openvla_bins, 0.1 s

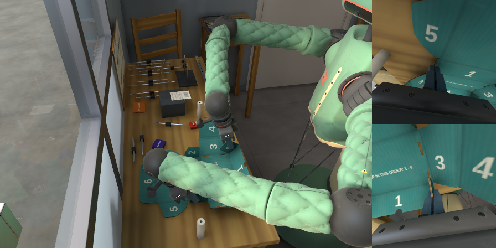R 171 82 1105, 31 72 63, -9 -64 77, 3. L 30 245 951, 54 63 56, -8 -63 77, 2. Camera 1601, -2 -77 -64

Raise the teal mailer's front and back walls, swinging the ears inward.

124 129 129 129 142 111 0 128 128 128 128 128 128 0
